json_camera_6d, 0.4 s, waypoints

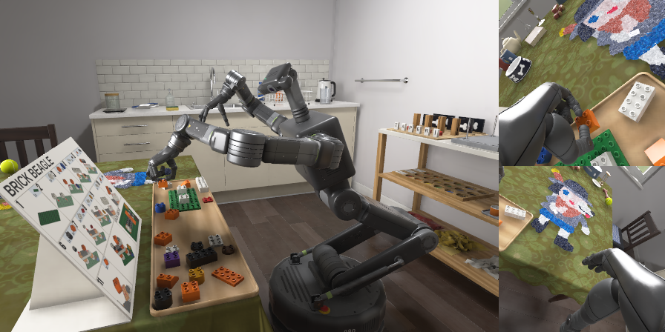R -159 -192 1431, 2 96 27, -99 6 -12, 96, tips 15 -12 123, 21 106 124, 4 106 125, -13 107 122, -28 104 102. L -309 58 1109, 2 96 27, 98 -7 20, 7, tips 18 -30 107, 18 -62 108, 7 -43 68, -10 -40 61, -21 -40 55. Base. Camera 403, -2 -96 -27
{"right": {"position": [-0.159, -0.192, 1.431], "rotation": [0.135, 0.264, -0.955, -0.991, 0.056, -0.124], "gripper": 0.096, "thumb": [0.015, -0.012, 0.123], "index": [0.021, 0.106, 0.124], "middle": [0.004, 0.106, 0.125], "ring": [-0.013, 0.107, 0.122], "little": [-0.028, 0.104, 0.102]}, "left": {"position": [-0.309, 0.058, 1.109], "rotation": [-0.215, -0.256, 0.943, 0.976, -0.074, 0.203], "gripper": 0.007, "thumb": [0.018, -0.030, 0.107], "index": [0.018, -0.062, 0.108], "middle": [0.007, -0.043, 0.068], "ring": [-0.010, -0.040, 0.061], "little": [-0.021, -0.040, 0.055]}, "base": [0.000, 0.000, 0.000]}

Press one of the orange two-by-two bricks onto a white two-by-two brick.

{"right": {"position": [-0.159, -0.192, 1.431], "rotation": [0.135, 0.265, -0.955, -0.991, 0.055, -0.124], "gripper": 0.096, "thumb": [0.015, -0.012, 0.123], "index": [0.021, 0.106, 0.124], "middle": [0.004, 0.106, 0.125], "ring": [-0.013, 0.107, 0.122], "little": [-0.028, 0.104, 0.102]}, "left": {"position": [-0.251, 0.045, 1.110], "rotation": [-0.260, -0.251, 0.932, 0.965, -0.083, 0.247], "gripper": 0.000, "thumb": [0.018, -0.034, 0.104], "index": [0.019, -0.054, 0.105], "middle": [0.007, -0.043, 0.065], "ring": [-0.010, -0.041, 0.057], "little": [-0.021, -0.041, 0.052]}, "base": [0.000, 0.000, 0.000]}
